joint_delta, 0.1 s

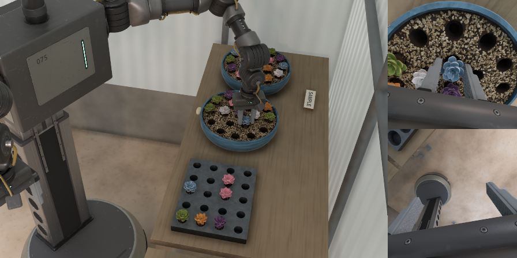R joints -29 142 36 97 -78 43 131, 482 -411 485, 0 0 -100, 0 -100 0, 110. L joints 91 64 -121 93 -60 -1 76, 452 517 91, 0 0 -100, -67 -74 0, 35. Torso joints 820. Base. Camera 1128 -640 1289, -45 57 -69, 77 64 2

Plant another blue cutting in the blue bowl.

L487497500493512497496499 B500500500
